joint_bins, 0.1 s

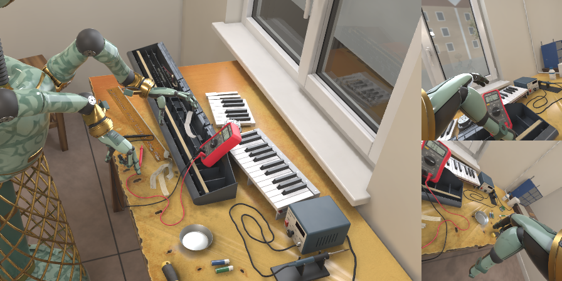R joints 137 -1 61 98 96 60 -85, 406 36 203, 0 0 -100, 100 0 0, 60, tips 13 -11 103, 13 88 104, 5 37 63. L joints 141 -10 -41 137 -30 71 72, 438 290 222, 65 -26 -72, -71 -55 -44, 81, tips 13 17 99, 18 -97 98, 3 -100 98. Torso joints 623. Camera 962 -757 1068, -29 73 -62, 90 42 8

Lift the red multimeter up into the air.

128 128 128 128 128 128 128 189 128 128 128 128 128 128 128 128 128 126 127 142 127 155 121 123 255 128 128 128 128 128 128 128 128 128 128
